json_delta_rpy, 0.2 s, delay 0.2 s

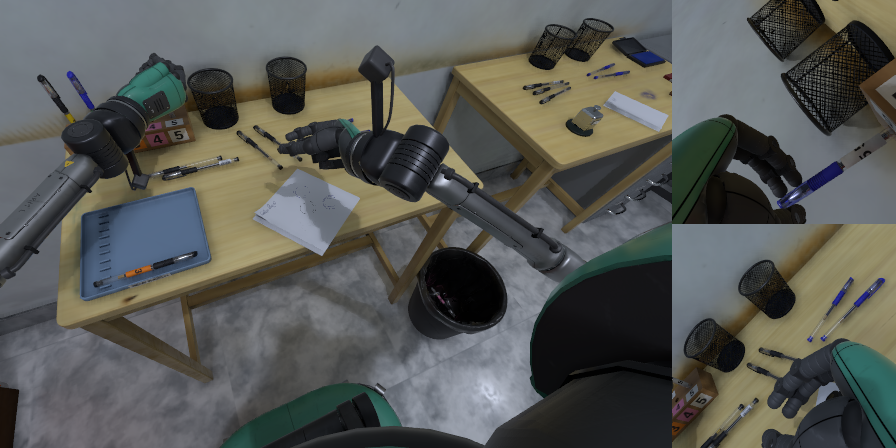R 506 -139 898, 52 75 -41, 69 -65 -33, 16, tips 15 31 125, 24 62 126, 6 62 125, -10 41 66, -21 40 60. L 771 33 896, 100 8 1, -8 100 1, 12, tips 15 -32 125, 24 -60 125, 6 -59 126, -10 -43 56, -22 -42 51. Base. Head -24 46. Camera 152 -33 1227, 49 -28 -83, -40 -91 8

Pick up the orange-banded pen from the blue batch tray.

{"left": {"grip": 0.25, "index": {"index_x": -1.0, "index_y": -0.2, "index_z": 0.0}, "ring": {"ring_x": 0.1, "ring_y": 0.5, "ring_z": 1.6}, "little": {"little_x": 0.4, "little_y": 0.4, "little_z": 1.9}}}
